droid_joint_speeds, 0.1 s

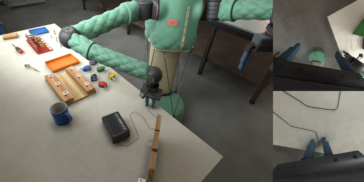R joints 81 53 -95 119 79 -82 -87, 656 -209 12, 0 1 -100, -43 -90 0, 24. L joints 111 37 -93 92 106 -98 56, 813 148 384, 0 0 -100, 0 -100 0, 110. Torso joints 607. Camera 1373 -327 744, -75 4 -66, 2 100 4

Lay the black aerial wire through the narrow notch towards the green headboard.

[-0.01, -0.02, 0.00, -0.01, 0.00, 0.00, 0.01, 0.86, 0.00, 0.00, 0.00, 0.00, 0.00, 0.00, 0.00, 0.00, 0.000]
